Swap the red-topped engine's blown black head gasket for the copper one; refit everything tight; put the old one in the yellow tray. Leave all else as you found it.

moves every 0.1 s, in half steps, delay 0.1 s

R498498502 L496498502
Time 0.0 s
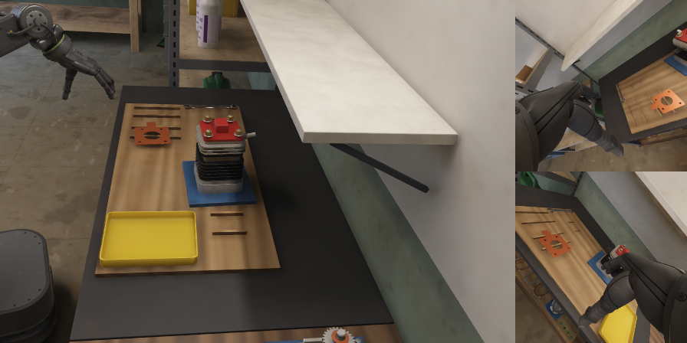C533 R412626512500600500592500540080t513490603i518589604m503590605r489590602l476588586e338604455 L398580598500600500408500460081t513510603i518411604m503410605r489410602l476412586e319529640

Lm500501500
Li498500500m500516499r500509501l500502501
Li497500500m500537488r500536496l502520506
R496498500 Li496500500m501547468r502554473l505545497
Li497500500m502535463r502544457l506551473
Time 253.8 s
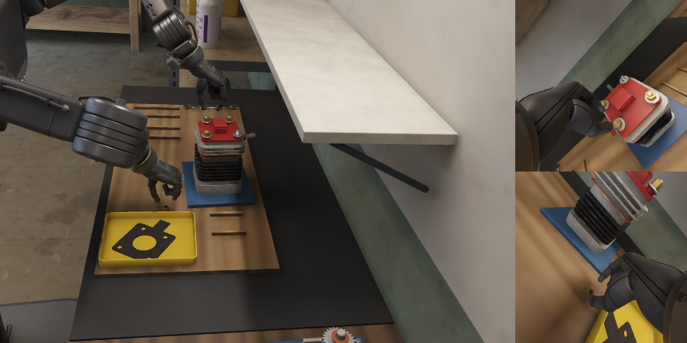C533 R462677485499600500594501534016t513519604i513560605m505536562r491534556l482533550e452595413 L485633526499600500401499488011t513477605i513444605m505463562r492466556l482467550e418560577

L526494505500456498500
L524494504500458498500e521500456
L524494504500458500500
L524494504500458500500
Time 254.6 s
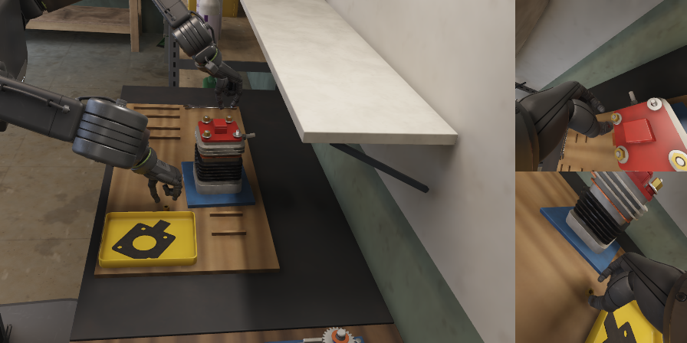C533 R462677485499600500594501534016t513519604i513560605m505536562r491534556l482533550e452595413 L495632527500600500422500437011t513477605i513444605m505463562r492466556l482467550e424562563

L502498502500492500500
hold
hold
hold
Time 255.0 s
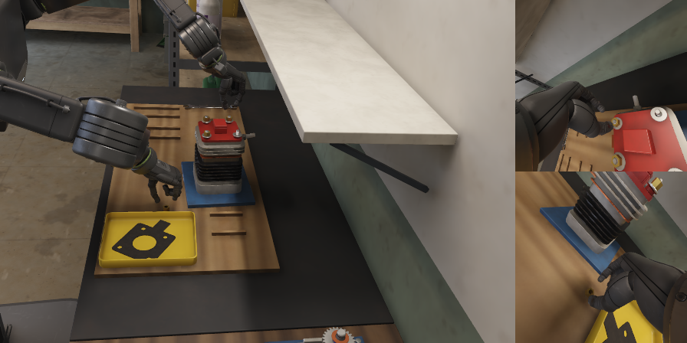C533 R462677485499600500594501534016t513519604i513560605m505536562r491534556l482533550e452595413 L496631527500600500424500435011t513477605i513444605m505463562r492466556l482467550e425563562

hold
L498516502
L496532502
L496544502e511520493
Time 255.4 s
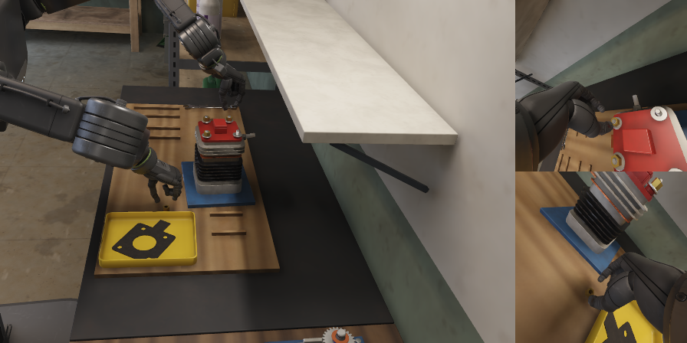C533 R462677485499600500594501534016t513519604i513560605m505536562r491534556l482533550e452595413 L496634527500600500424500435011t513477605i513444605m505463562r492466556l482467550e425564562

L496542504t500496500i500502500
L496526502t500494500i500504500
L496512502t500494500
Lt500499499i500504500
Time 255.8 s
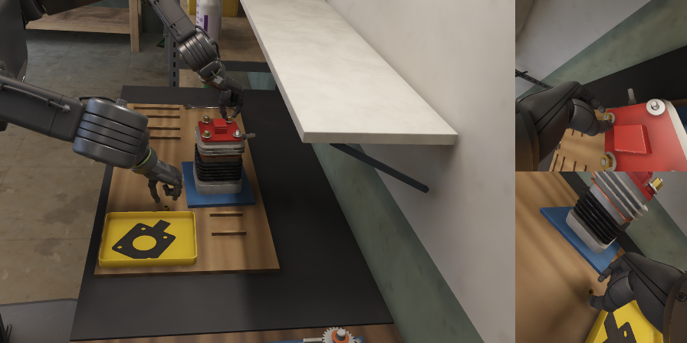C533 R462677485499600500594501534016t513519604i513560605m505536562r491534556l482533550e452595413 L495640527500600500424500435006t512474605i513447605m505463562r492466556l482467550e426566561

Lt500500499i500504500
Li500504500
hold
Lt501489497i501508497m500500499r500500499
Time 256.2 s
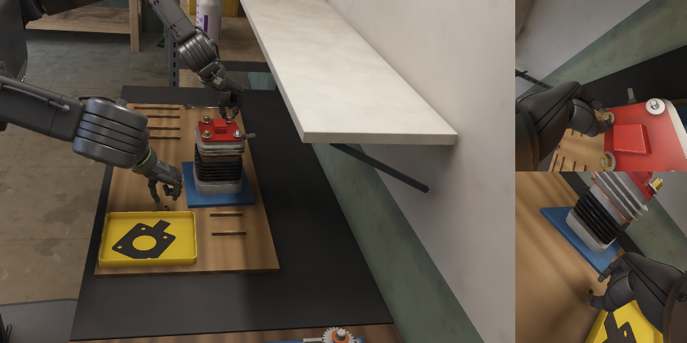C533 R462677485499600500594501534016t513519604i513560605m505536562r491534556l482533550e452595413 L495640528500600500424500435004t513474604i513451605m505463562r492466555l482467550e426566561

Lt502479493i503517493m500500497r500500497l500500498
Lt503473488i505523488l501500498
Lt503474489m500500497
Lt503474489i505523488m500500497r500500498l501499498
L498498502500502500500r500500498
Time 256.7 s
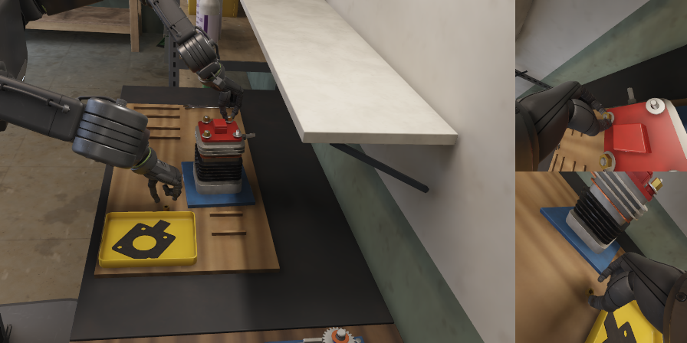C533 R462677485499600500594501534016t513519604i513560605m505536562r491534556l482533550e452595413 L495640528500600500424500435002t513472604i513452605m505463558r492466552l483467547e426566561

L498498502500514500500m500500497r500500498l500500498
L496498502500528500500t503474488r500500498l500500498e495508528
L498498502500544500500e491518545
L498498502500554500500m500500498r500500498l500500498
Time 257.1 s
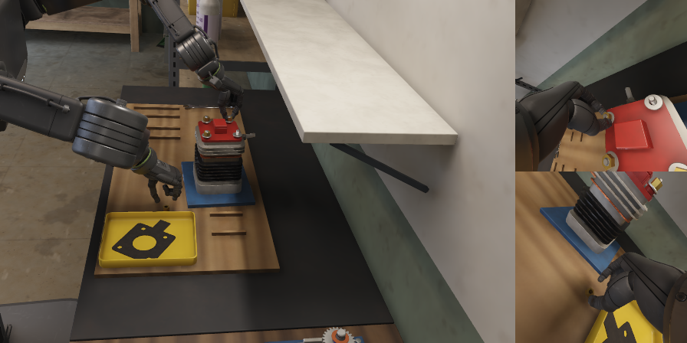C533 R462677485499600500594501534016t513519604i513560605m505536562r491534556l482533550e452595413 L495640528499600500415500447002t514472604i513451605m505463556r492466550l482466545e425567566

L498498502500558498500
L498498500500560498500
L498498500500560500500t498475489m500499498r499499499l500499499
L498498500498558500500e484506537
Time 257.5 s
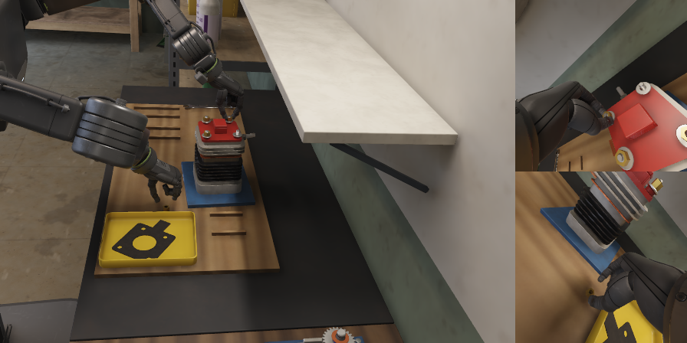C533 R462677486499600500594501534016t513519604i513560605m505536562r491534556l482533550e452595413 L495640528500600501401500486002t518471604i513451605m505462553r492466548l482466543e422569575

L498498500498548500500
L498498498498536500500
L498498498500520500500t495476489i505524488r500499499
L496498498500510500500t497482493i504519492
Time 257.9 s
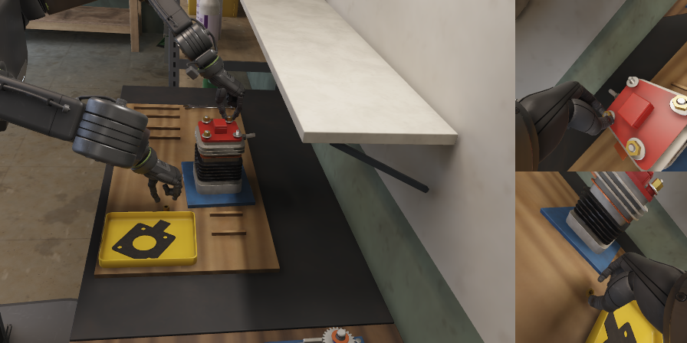C533 R462677486499600500594501534016t513519604i513560605m505536562r491534556l482533550e452595413 L495640528500600500400500506002t519471604i513451605m505462553r491465548l482465543e420570579

Lt498494498i501507498r500499500
Lt500501500i500499500r500501501
Lt500502500
Li500499500
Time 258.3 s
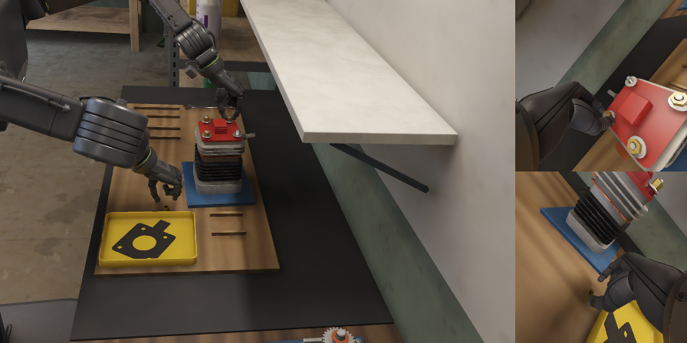C533 R462677485499600500594501534016t513519604i513560605m505536562r491534556l482533550e452595413 L495640528500600500400500507006t519473604i513448606m505462553r492466548l482465543e420570579

Lt499502500i500499500
L498498500t500503500i500498499
Li500498499
Lt500502500
Lt498501500m500500502r500500501l500500501
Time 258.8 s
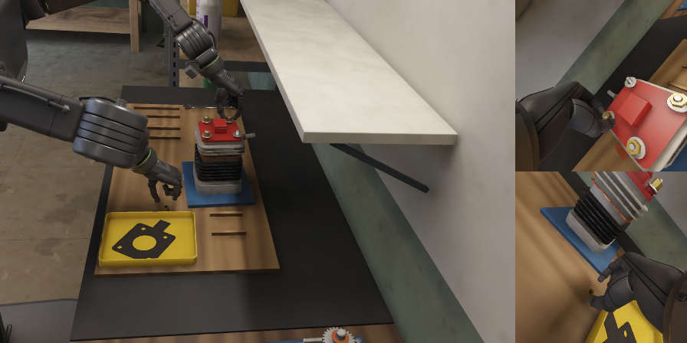C533 R462677485499600500594501534016t513519604i513560605m505536562r491534556l482533550e452595413 L495640528500600500400500507010t519476604i513446605m505462553r492466548l482465543e420570579

Lt496501500m500501506r500500503l501502502
Lt495501500m500501506r500501503l500501504
Li500499500m500502504r500500505l500501503
Lm500501503
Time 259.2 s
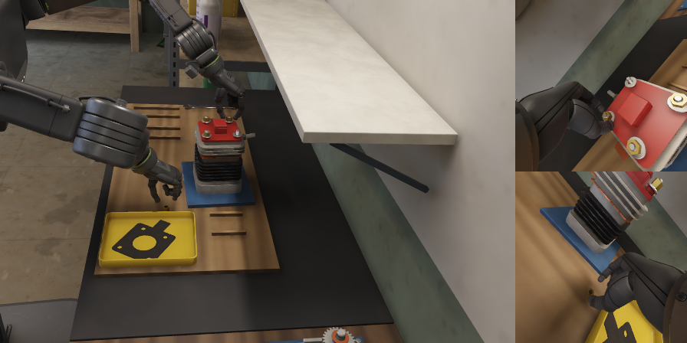C533 R462677485499600500594501534016t513519604i513560605m505536562r491534556l482533550e452595413 L495640528500600500400500507010t514477604i513445605m505463558r492467552l482467547e420570579

Lt499500501m500501503l500500501
Li500500501m500500502r500500502l500500501
R498500500500502500500t500502500i500499500 L496496502t499504500i500496500m500500502l500500501
R498512498500510500500t500503500i500498500r500500499e503508508 L494478503m500499501l500500501
R498524496500516500500t501508499i501493499m500500498r500500498l500500498e504518517 L487460511500498500500l500500501
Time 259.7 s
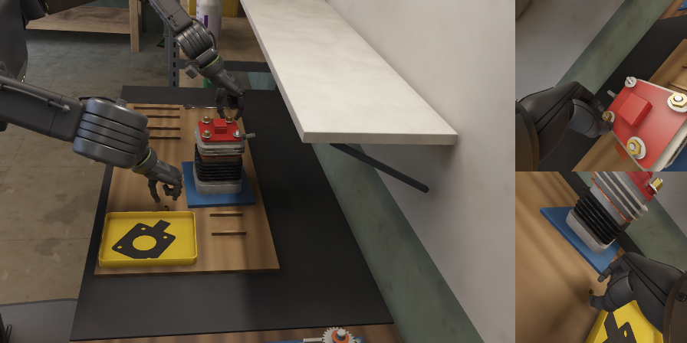C533 R462677485499600500594501533015t513520604i513559605m505536562r491534556l482533550e452595413 L495639528500600500400500507013t513479605i513442605m506464561r492466555l482467548e420569579

R498530496500514500500t500499500i500501500m500501500r500499500l501500500 L467462533500496500500i500499500m500499501l501500502
R498528498t500503499i500497499r501500500 L442476554500492500500
R498518500t500499501i499501501m500500501r500500501l500500501 L424488573500490500500
Rt500502501i499498501 L417494580500490500500e432488572
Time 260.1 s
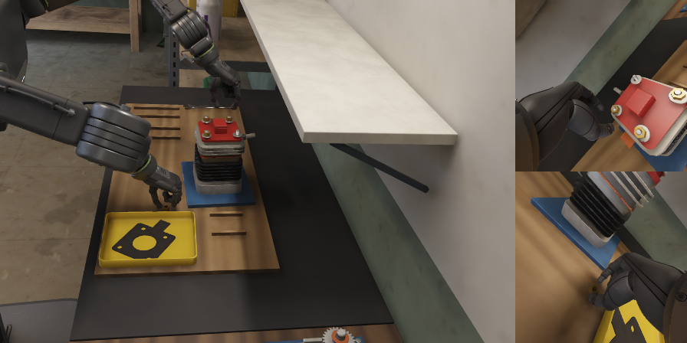C533 R462682485499600500597501526011t513523604i513556604m505537562r492534555l483533550e452599415 L489634534501600500400500504016t513481604i513440605m506463562r492466555l482467550e412565588

Rt500502501i500498501 L417496582500490500500e426492571
Rt500504500i500496500 L417496580500490502500e422504571
Rt500505500i501494500 L420496578500490502500e418524574
Rt500505500i501494500 L424498573500492502500e417528568
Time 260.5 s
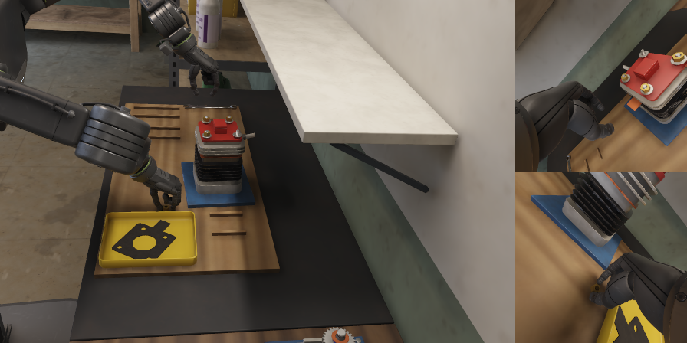C533 R462682485499600500597501526007t513526605i513555606m505536562r491534556l482533550e452599415 L474633549501600500400501497016t513481604i513440605m506463562r492466555l482467550e398566602

Rt500505500i501493500 L440498558500492502500e432528551
R496500500 L456498542e453514529
R496492500t500504498i501492497 L476498522e476508514
R498482498t501509497i502488496m500500498r500500498l500500498
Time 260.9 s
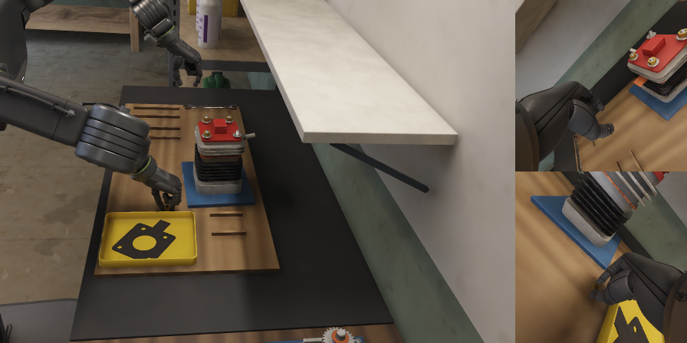C533 R462682485499600500597501526003t513529605i513552607m505536562r491534556l482533550e452599415 L464633559501600499400501493016t513481604i513440605m506463562r492466555l482467550e387569609

R500472498t501513495i502487495m500500497l501500498
R498470498t501514495r500500497
R496478500m500500497l501501498
Rr500500498l501500498
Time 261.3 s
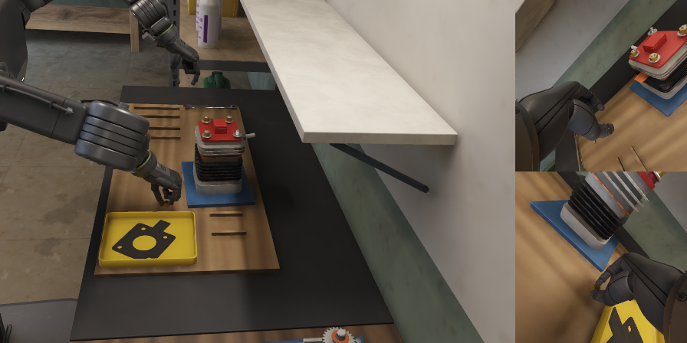C533 R462677485499600500597501526002t513529604i513551606m505537559r491534553l482533548e452596414 L463633560500600500400500493016t513481604i513440605m506463562r492466555l482467550e387569609

Rt501512496i502487495m500500497r500500498l500500498
hold
Rm500500497r500500498l500500498
R498500498
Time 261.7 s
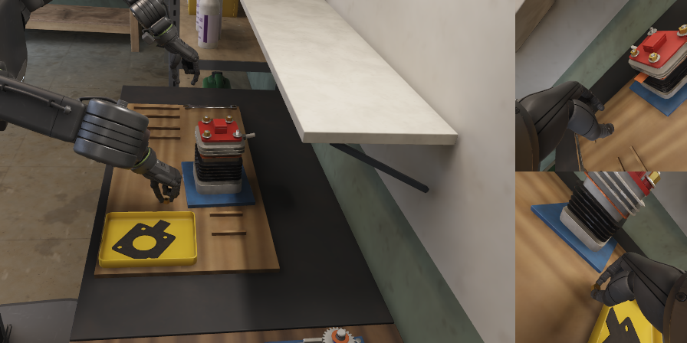C533 R462677485499600500597501526002t513529604i513551606m505537555r492534550l482533545e452596414 L463633560500600500400500493016t513481604i513440605m506463562r492466555l482467550e387569609

Ri502487496m500500498r500501498l500501498
hold
hold
Rm500501499r500501498l500501499
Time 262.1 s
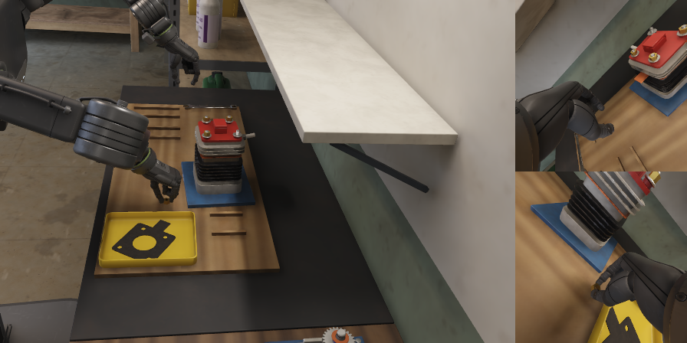C533 R462677485499600500597501526002t513529604i514551606m505537554r492535548l482534544e452596414 L463633560500600500400500493016t513481604i513440605m506463562r492466555l482467550e387569609

R500500498 L498500498
hold
hold
R498498498
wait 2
R500474500e500480498
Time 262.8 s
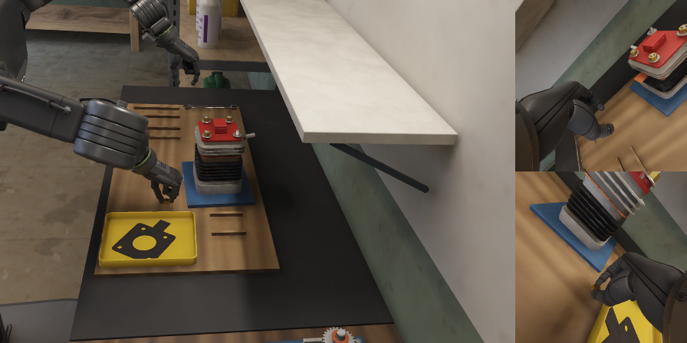C533 R462677485499600500597501526002t513529604i514551606m506538553r492535547l482535543e452596413 L463633559500600500400500493016t513481604i513440605m506463562r492466555l482467550e387569609

R502444500e499460494 Le502498498
R504412500e495436489
R506390501
R508376501
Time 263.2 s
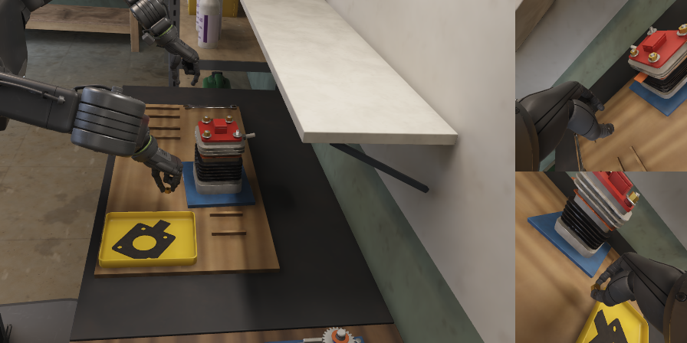C533 R463664485499600500597501526002t513529604i514551606m506538553r492535547l482535543e451586411 L463633560500600500400500493016t513481604i513440605m506463562r492466555l482467550e387568609

R508374501t502513496r500501500
R510374503e476424483
R515380508e475426487
R526398517500492500500
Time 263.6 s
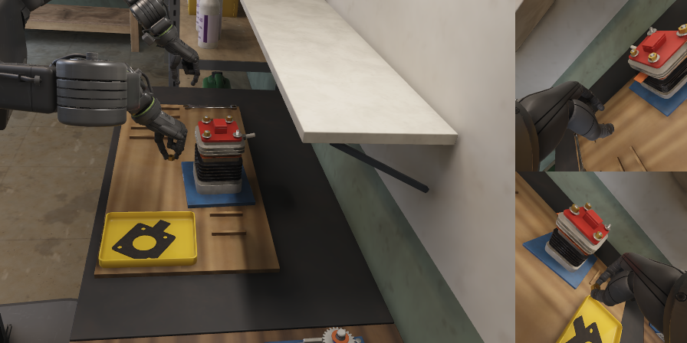C533 R466641485499600500597501526002t513529604i514551606m506538553r492536547l482535543e447572407 L463633559500600500400500493016t513481604i513440605m506463562r492466555l482467550e387569609

R540422526500484500500
R555452536500472500500
R566476543500464500500
R576492548500458498500
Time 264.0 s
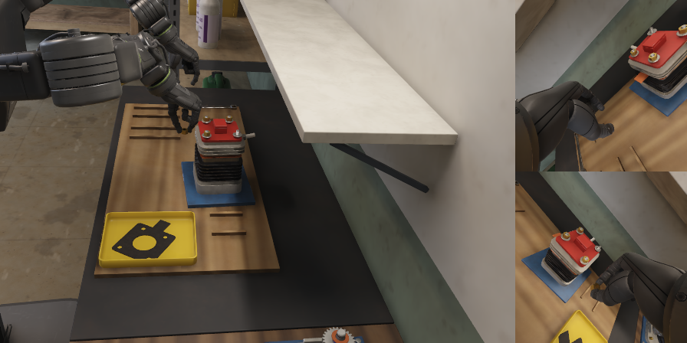C533 R475630492499600500591501540002t513529604i514551606m506538553r492536547l482535543e446568408 L463633559500600500400500493016t513481604i513440605m506463562r492466555l482467550e387569609

R579500552500456498500e520512536
R581504554502456498500e523514547
R581504554502456498500
R581506554502458498500
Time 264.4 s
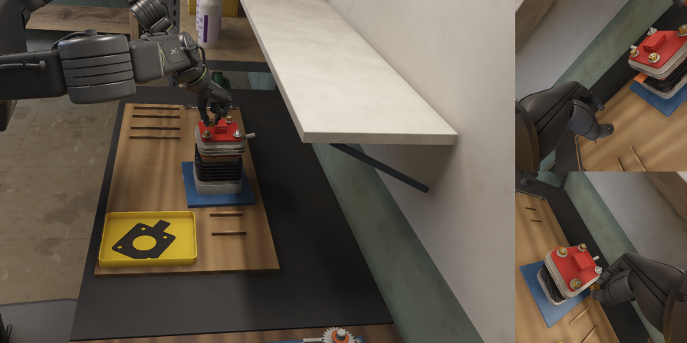C533 R489630502499600499577501564002t513529604i514551606m506538553r492536547l482535543e450570416 L463633559500600500400500493016t513481604i513440605m506463562r492466555l482467550e387569609

R575508550502460498500
R555520536500470498500
R530528519 L498498498
R510524505500494498500
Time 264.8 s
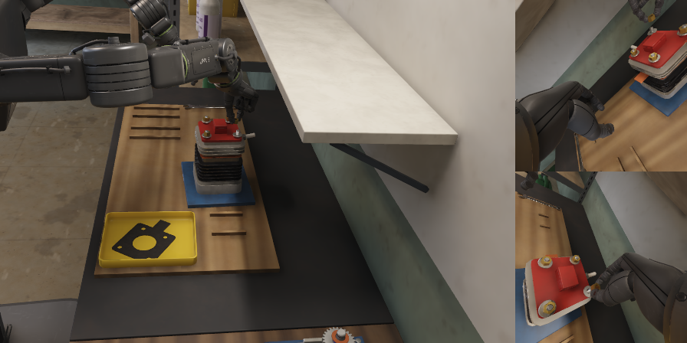C533 R501633509499600499563501578002t513529604i514551606m506538553r492536547l482535543e453576425 L464633560500600500400500493016t513481604i513440605m506463562r492466555l482467550e387569609

R500512500
hold
hold
hold
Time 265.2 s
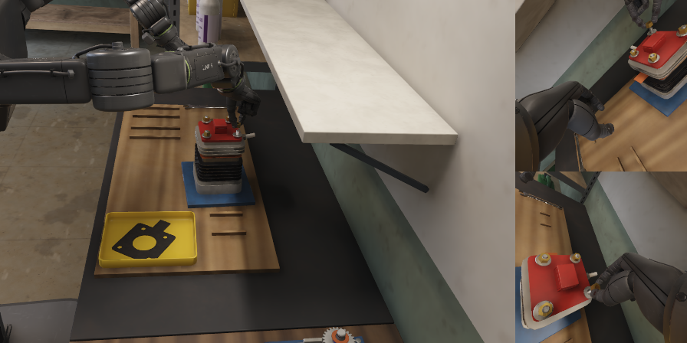C533 R501635509500600499562501578002t513529604i514551606m506538553r492536547l482535543e454577425 L463633559500600500400500493016t513481604i513440605m506463562r492466555l482467550e387569609

R498500498
R498504496
R499508494
R499510494
R499512494
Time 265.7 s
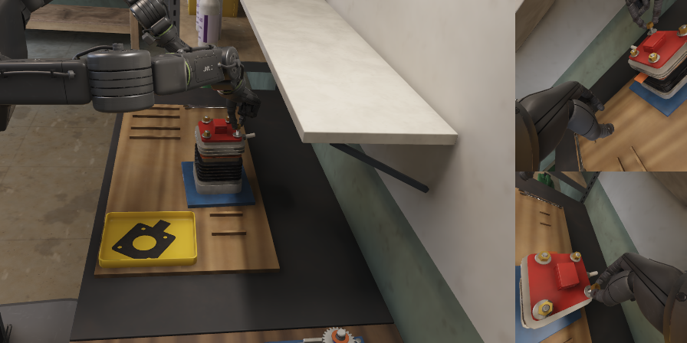C533 R501636509500600499562501578002t513529604i514551606m506538553r492536547l482535543e454578425 L463633559500600500400500493016t513481604i513440605m506463562r492466555l482467550e387569609

R498512496
R498512498
R498510498
R498506498
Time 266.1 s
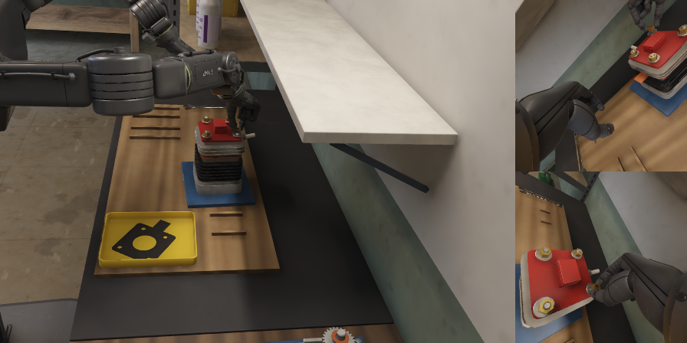C533 R501639509500600499562501578002t514530604i514551606m506538553r492536547l482535543e454579424 L464633560500600500400500493016t513481604i513440605m506463562r492466555l482467550e387569609

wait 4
Rt501507498i501492498
Rt500501500i500499500
Rt500499500i500501500
Rt500498500i500501500
Rt500498500i500502500
Rt500497500i500502500
Rt500496500i500504499m500500502r500499502l500499502
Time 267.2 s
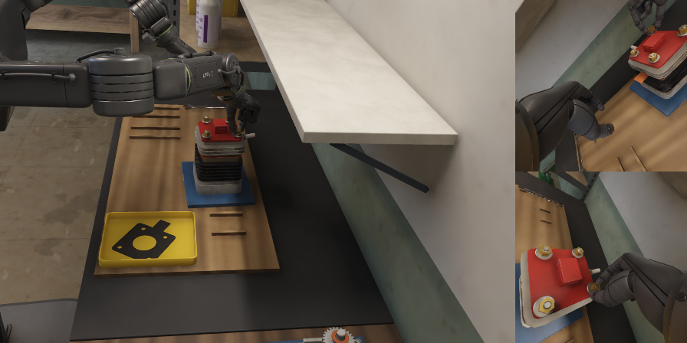C533 R501639508500600499562501578007t513526605i514554606m506538553r492536547l482535543e454579424 L464633559500600500400500493016t513481604i513440605m506463562r492466555l482467550e387569609

Ri499502499m500499505r500499503l500499503
Rt499498500m500498506l501498503
Rm500499506r500499505l501499504
R498500500m500500504
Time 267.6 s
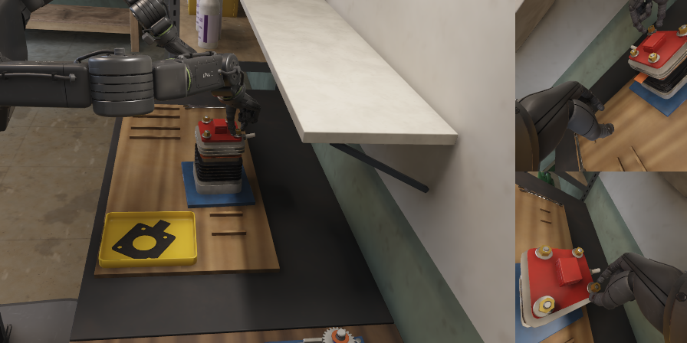C533 R501639508500600499562501578010t513523605i513556606m506536560r492534552l482533547e454579424 L463633559500600500400500493016t513481604i513440605m506463562r492466555l482467550e387569609

R498502502i500499500r500499504l500500503
R506504497m500500502e501502506
R520502484e502506502
R530500483l500500501e502508504
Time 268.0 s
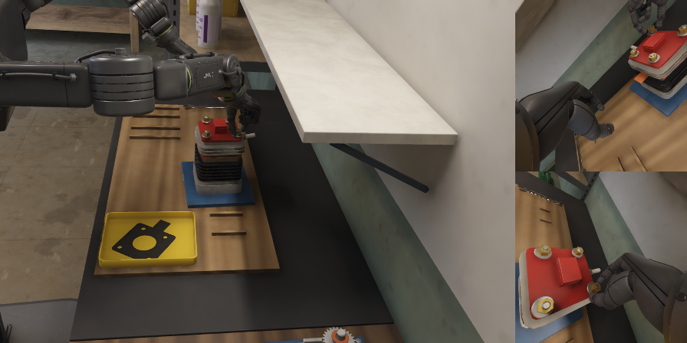C533 R504639507500600499562501578010t513523605i513556606m506536562r492534555l482533549e454580425 L463633560500600500400500493016t513481604i513440605m506463562r492466555l482467550e387569609

R533498495
R510498521
R467498549
R433498543
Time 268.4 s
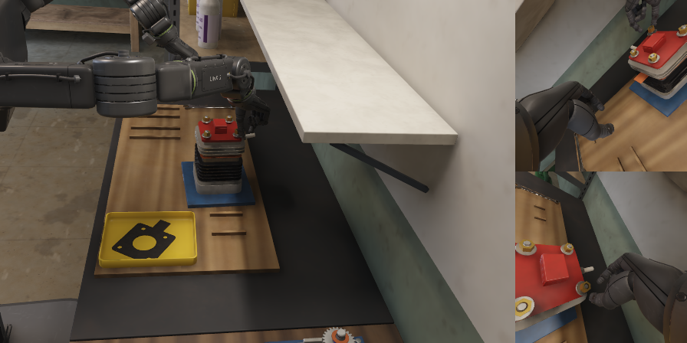C533 R504639512500600499562501578012t505521604i513556606m506536562r492534555l482533550e455580428 L464633559500600500400500493016t513481604i513440605m506463562r492466555l482467550e387569609

R425498506e492476479
R453498467t513505500e490484459
R514498437t506504500e492504457
R558500446t501501500e500520482
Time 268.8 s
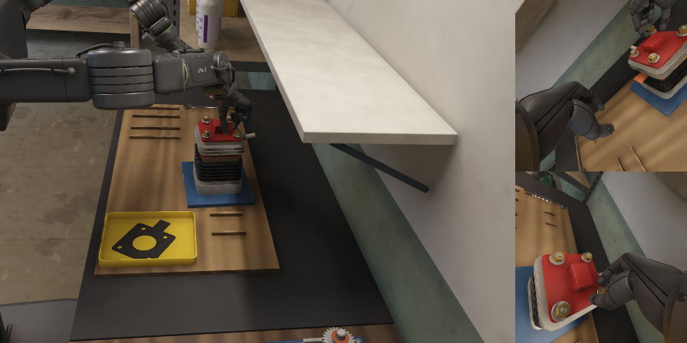C533 R499639507500600500562500578012t514523605i513561606m506536562r492534555l482533550e453577423 L463633560500600500400500493016t513481604i513440605m506463562r492466555l482467550e387569609

R570502487e510524525
R539502528i500494499e513514552
R480500560e509494553
R434498552
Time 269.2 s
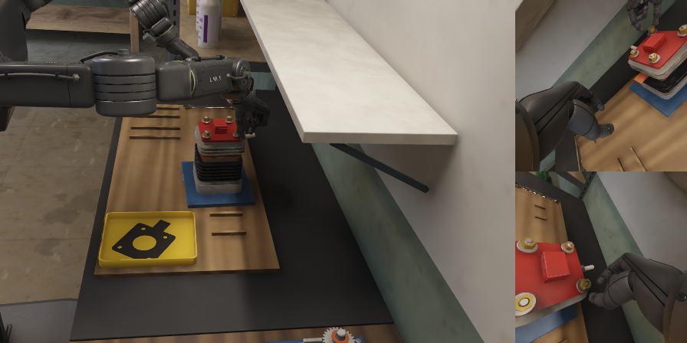C533 R504640511499600499563501578012t507520605i513555605m506536562r492534555l482533550e455580428 L464633559500600500400500493016t513481604i513440605m506463562r492466555l482467550e387569609

R423496510
R453496469t510506500
R516498437
R560500446t501501500
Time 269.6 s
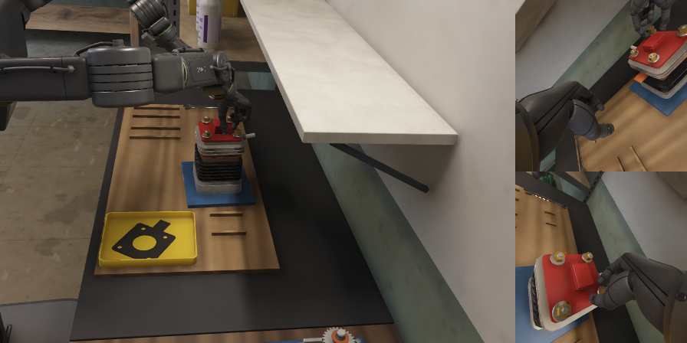C533 R499639507500600500562500579011t513523605i514559606m506536563r492534555l482533550e453577423 L463633560500600500400500493016t513481604i513440605m506463562r492466555l482467550e387569609

R570500487i499500500
R540502526t499500500i498495499e511510549
R480500560e507488553
R434498552
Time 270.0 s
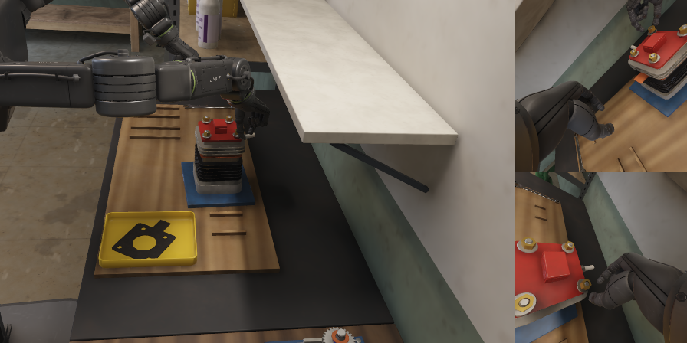C533 R505640510499600499562501578010t512523605i512556606m506536563r492534555l482533550e455579428 L464633559500600500400500493016t513481604i513440605m506463562r492466555l482467550e387569609

R425494508
R453494467
R517498435
R560502446
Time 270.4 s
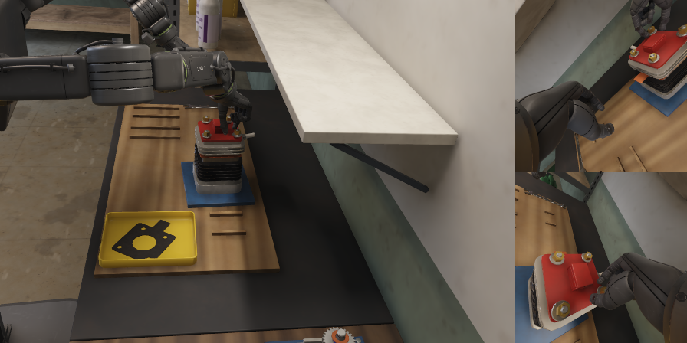C533 R498639508500600500562500579012t512523605i514559606m506536563r492534555l482533550e453577423 L463633560500600500400500493016t513481604i513440605m506463562r492466555l482467550e387569609

R574502485i500499500
R542502526e511510549
R480500558e507486553
R434496552
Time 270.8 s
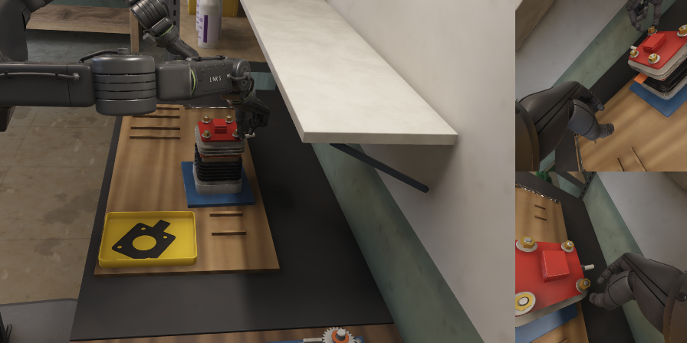C533 R504640511499600499562501578012t508521605i513555606m506536563r492534555l482533550e455579429 L464633559500600500400500493016t513481604i513440605m506463562r492466556l482467550e387569609

R423496510
R453496469
R517498435
R560500444
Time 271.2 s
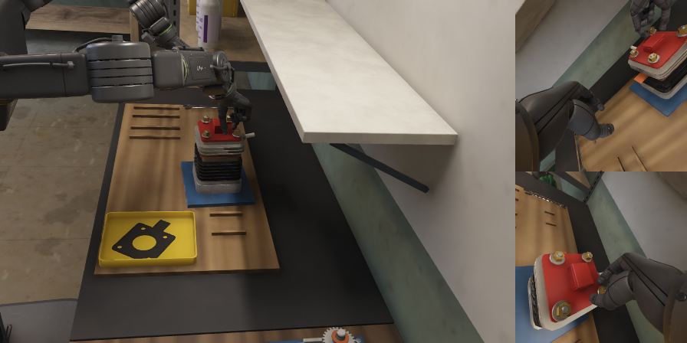C533 R499639507500600500562500578013t512523605i514561607m506536563r492534555l482533550e453576424 L463633560500600500400500493016t513481604i513440605m506463562r492466555l482467550e387569609

R572502485i499499499
R537504528i499494499
R478500562e507490553
R434496552e499474526
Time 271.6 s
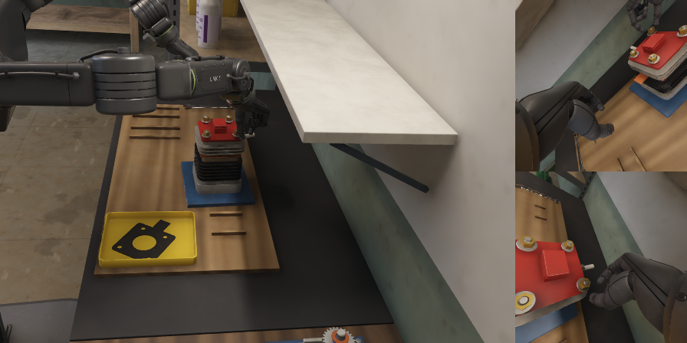C533 R504640511499600499562501578013t508520605i513555606m506536563r492534555l482533550e455579429 L464633559500600500400500493016t513481604i513440605m506463562r492466556l482467550e387569609

R425496508e491470485
R455496467t508504500i499500500e490484461
R517498435
R553500433
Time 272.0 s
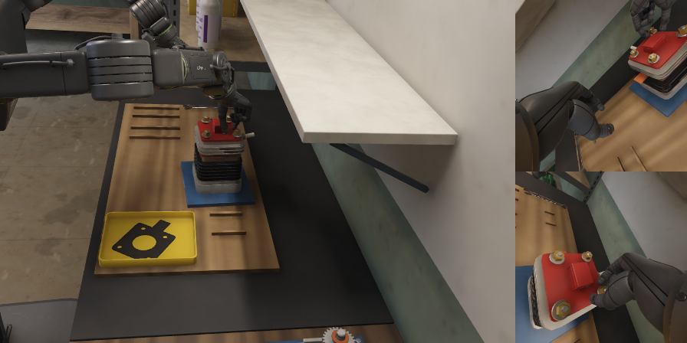C533 R497639508500600500562500578011t512523605i513557606m506536563r492534555l482533550e453575424 L463633560500600500400500493016t513481604i513440605m506463562r492466555l482467550e387569609

R549502453
Ri500492498
R503500490i500498499
hold
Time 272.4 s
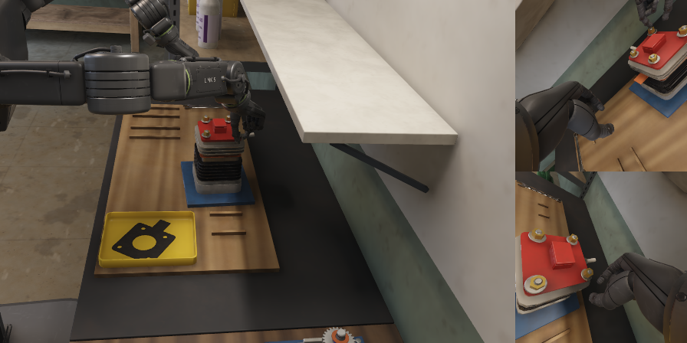C533 R504640502499600500562501578010t513523604i513555605m506536563r492534555l482533550e453577421 L464633559500600500400500493016t513481604i513440605m506463562r492466555l482467550e387569609

hold
R496498502
R500500502
R514500520
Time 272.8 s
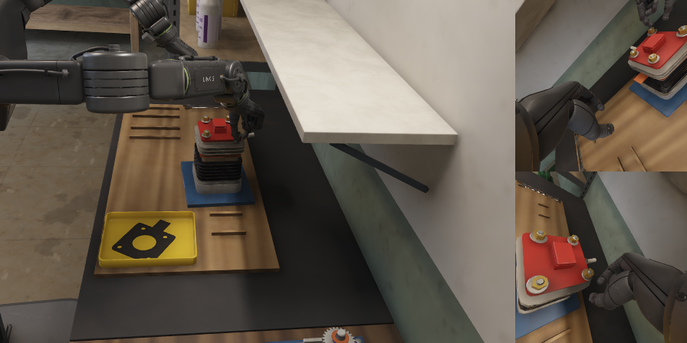C533 R504640503500600499562501578010t513523604i513555605m506536563r492534555l482533550e453577421 L463633560500600500400500493016t513481604i513440605m506463562r492466555l482467550e387569609

R526500541
R496498562
R451498567e504482545
R429498531e495470508
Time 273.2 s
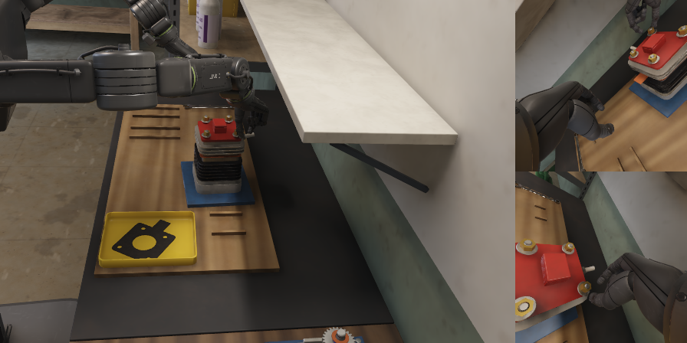C533 R502640513500600499563501578014t504519604i513556605m506536563r492534555l482533550e454577430 L464633559500600500400500493016t513481604i513440605m506463562r492466556l482467550e387569609

R433498485
R485498446
R541498434
R564500468
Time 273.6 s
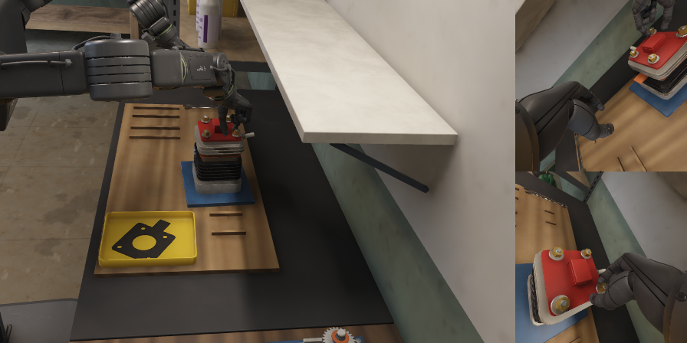C533 R499639508500600500562500579014t512523605i513562606m506536563r492534555l482533550e453575424 L463633560500600500400500493016t513481604i513440605m506463562r492466555l482467550e387569609

R553504511
R503502551e510502555
R458498560e504482545
R439496522e496474504
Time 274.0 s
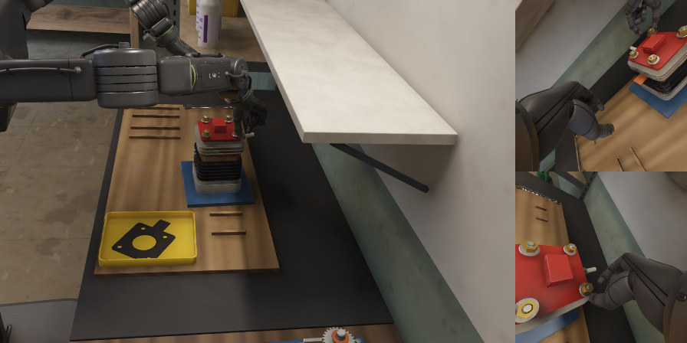C533 R503640512499600499563501578012t507521604i513556605m506536563r492534555l482533550e454576430 L464633559500600500400500493016t513481604i513440605m506463562r492466556l482467550e387569609

R448496475e490482463
R494498441e491500451
R537500435e496516463
R557502474
